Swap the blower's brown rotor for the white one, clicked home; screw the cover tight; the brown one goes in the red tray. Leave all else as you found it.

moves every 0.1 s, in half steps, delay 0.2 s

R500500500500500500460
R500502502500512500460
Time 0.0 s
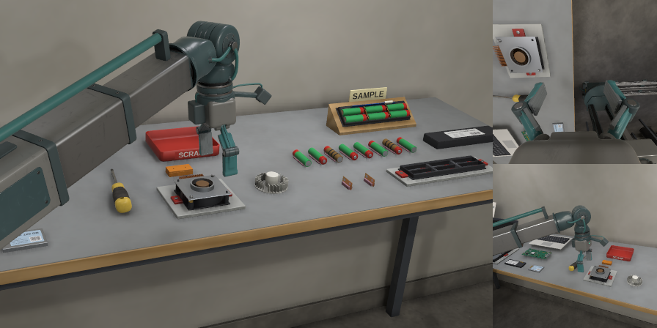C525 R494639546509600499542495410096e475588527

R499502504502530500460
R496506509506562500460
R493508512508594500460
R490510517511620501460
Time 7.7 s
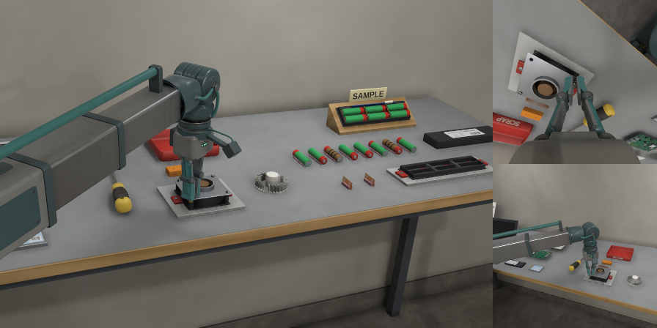C525 R481664568500600500456500410006e469610546

R502500500500330500500
R502500500500338500500
R502500500500380500500
R502500500500428500500
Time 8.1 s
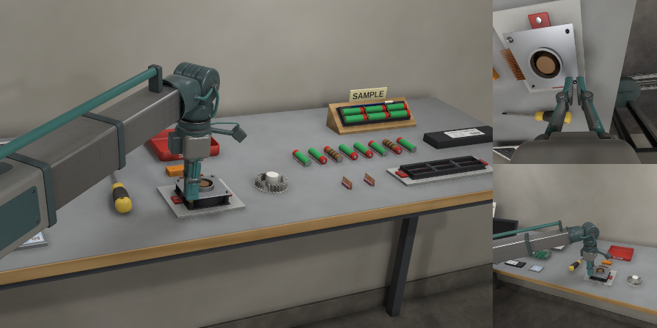C525 R481664568500600500532500405006e469610546

hold
hold
hold
hold
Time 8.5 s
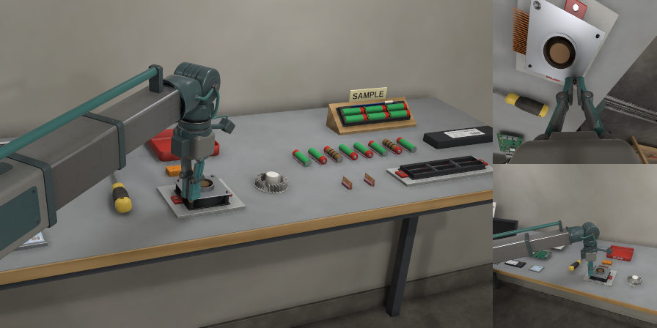C525 R481664568500600500575500434006e469610546

R502500500500504498510
R502500500500514498508
R500500500500556500500
R498500500500602500500
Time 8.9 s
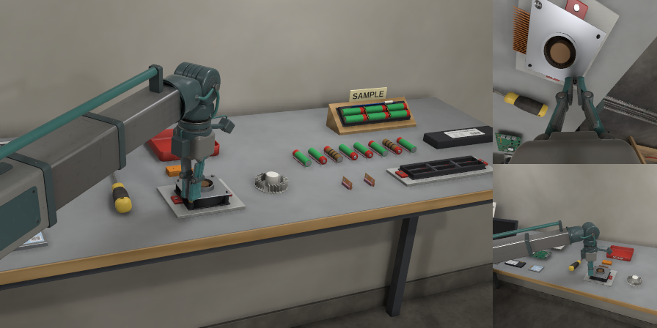C525 R481664567500600500576500435010e469610546

R498500500500640500500
R500500500500660500500
R500500500500666500500
R500500500500670500500
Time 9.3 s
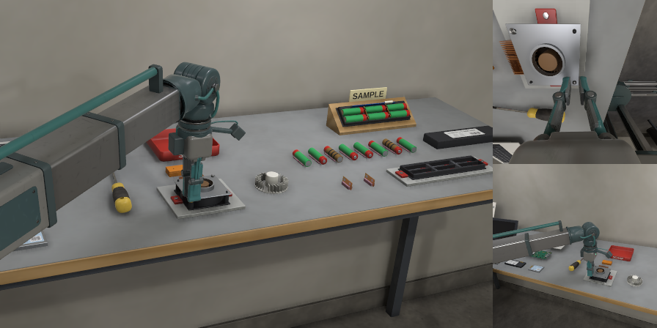C525 R481664567500600500534500406014e469610546

R500500500500670500500
R500500500500670500500
R500500500500670500500
R500500500500670500500
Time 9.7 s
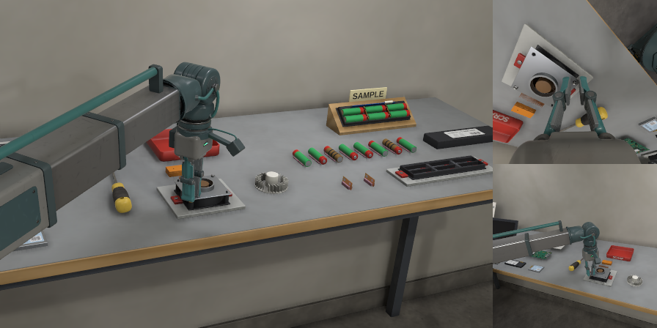C525 R481664567500600500458500409014e469610546

R500500500500670500500
R500500500500670500500
R500500500500670500500
R500500500500670500500
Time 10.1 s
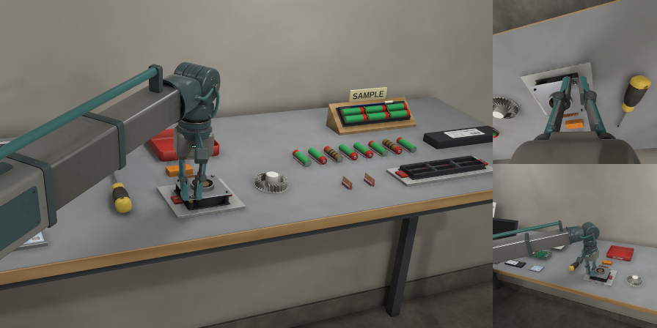C525 R481664567500600500403500476014e469610546

R500500500500670500500
R500500500500670500500
R500500500500670500500
R500500500500670500500
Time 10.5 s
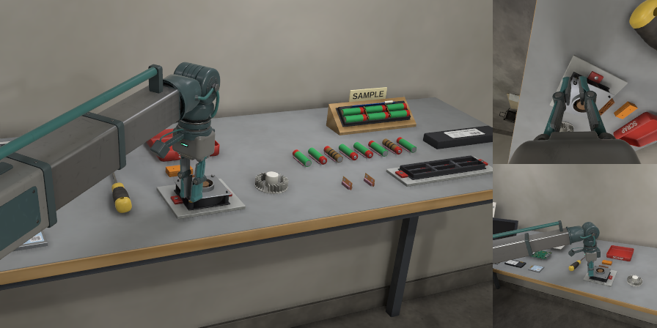C525 R481664567500600500428500570014e469610546

R500500500500670500500
R500500500500670500500
R500500500500670500500
R500500500500670500500
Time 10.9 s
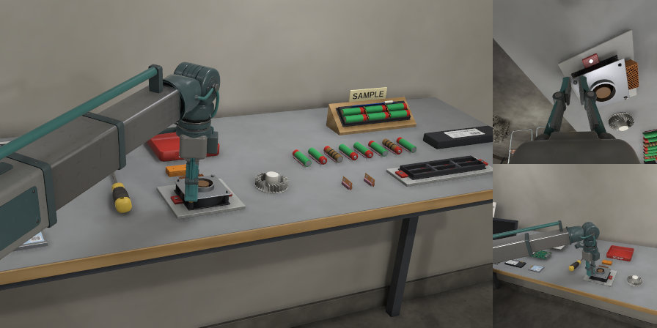C525 R481664568500600500510500600014e469610546

R500500500500670500500
R500500500500670500500
R500500500500670500500
R500500500500662500500
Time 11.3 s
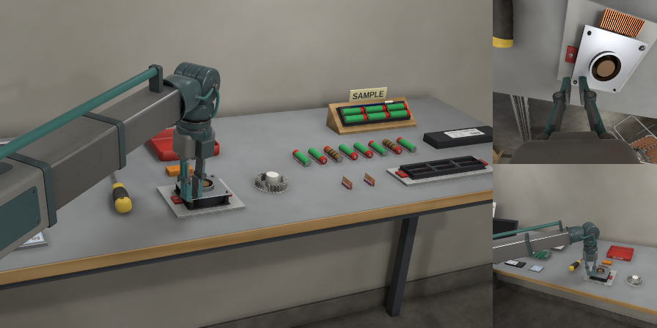C525 R481664568500600500584500554014e469610546

R500500500500620500500
R500500500500572500500
hold
hold
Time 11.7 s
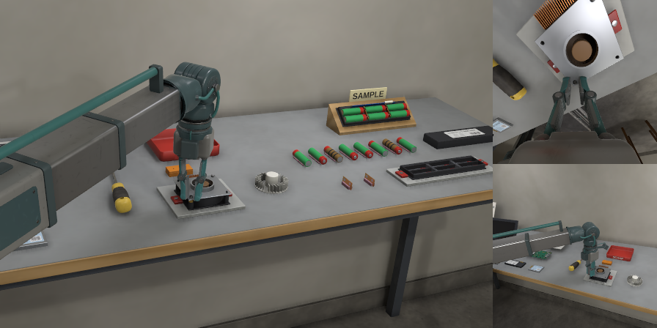C525 R481664568500600500598500479014e469610546

hold
hold
R500500500500498500486
R500500500500486500500
R500500500500444500500
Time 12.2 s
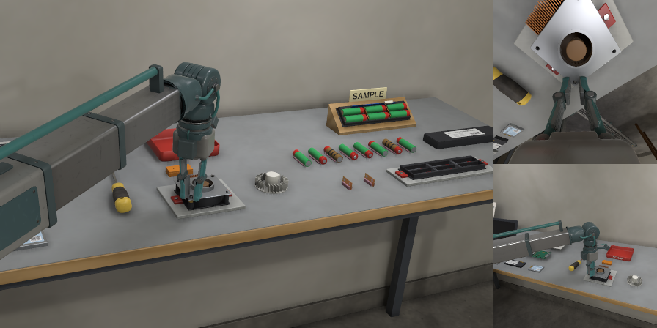C525 R481664568500600500596500471014e469610546

R500500500500398500500
R500500500500360500500
R500500500500340500500
R500500500500334500500
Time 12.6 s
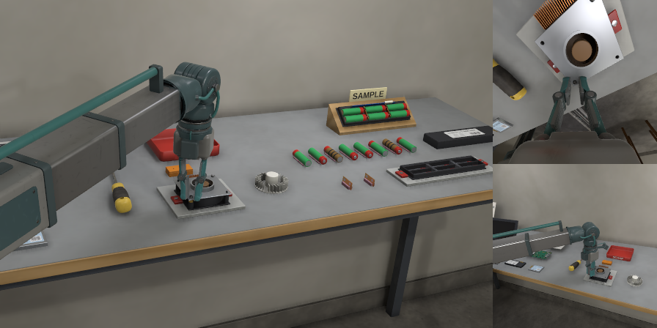C525 R481664568500600500600500492014e469610546

R500500500500330500500
R500500500500330500500
R500500500500330500500
R500500500500330500500
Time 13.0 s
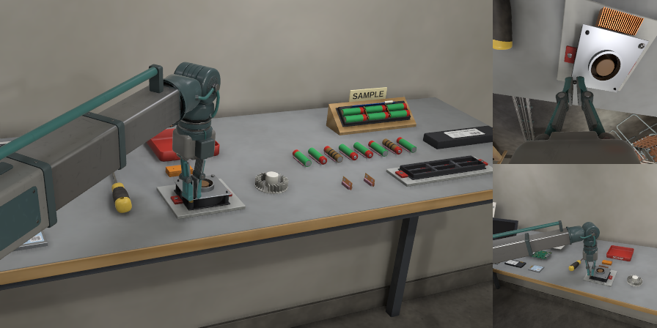C525 R481664568500600500572500570006e469610546

R500500500500330500500
R500500498500330500500
R500500498500330500500
R500500498500330500500
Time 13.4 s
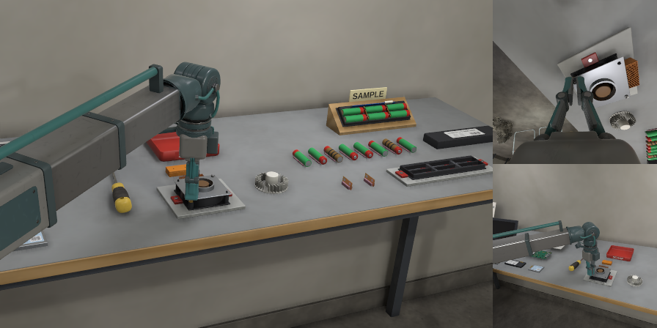C525 R481664568500600500490500600006e469610546

R500500498498330500500
R500500498498330500500
R500500498498330500500
R500500498500330500500
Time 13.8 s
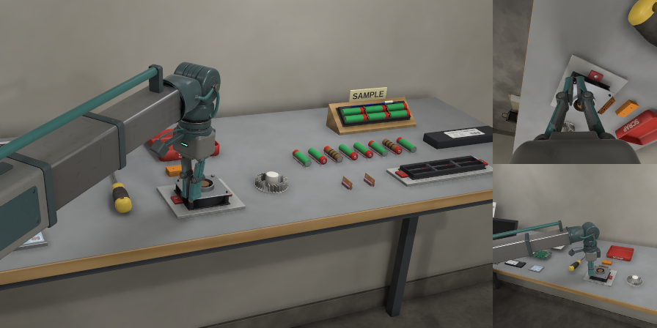C525 R481664568500600501416500554006e469609546

R500500498500330500500
R500500498500330500500
R501500498500330498500
R501500498500330498500
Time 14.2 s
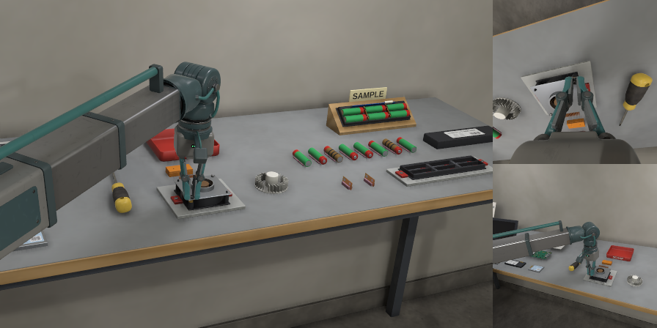C525 R481664568500600500405500468006e469609546

R501500498500330498500
R501500498500330500500
R502500500500330500500
R502500500500330500500
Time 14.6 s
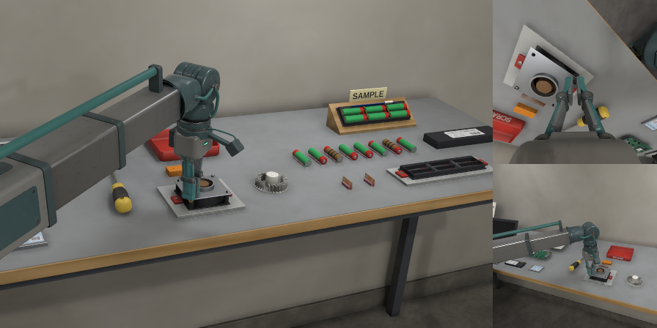C525 R481664568500600500466500406006e469609546

R502500500500338500500
R502500500500380498500
R502500500500428498500
hold
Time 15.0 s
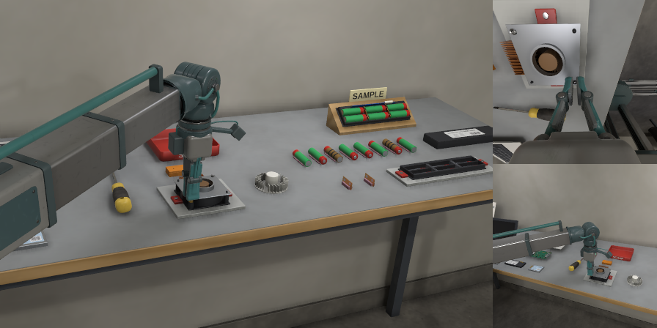C525 R481664568500600500552500415006e469609546

hold
hold
hold
R502500500500504500510
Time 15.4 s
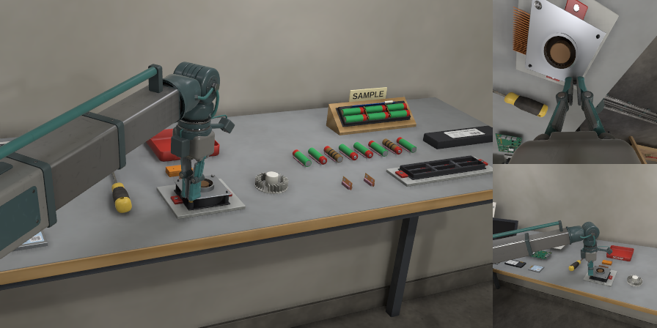C525 R481664568500600500576500435006e469609546

R502500500500514500508
R502500500500556500500
R502500500500604500500
R500500500500642500500
